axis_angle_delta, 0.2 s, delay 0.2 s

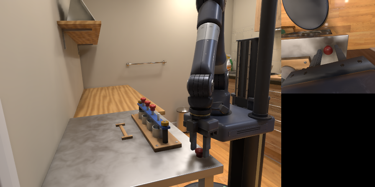R 320 257 24, 0 0 -100, -20 98 0, 45. Base. Camera 644 725 342, -26 -95 -20, -96 27 -6

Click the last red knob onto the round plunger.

position: 0.1 0.0 -0.2; rotation: 0.74 -0.67 -0.02 0.1; gripper: 0.5
base: 0.0 0.0 0.0
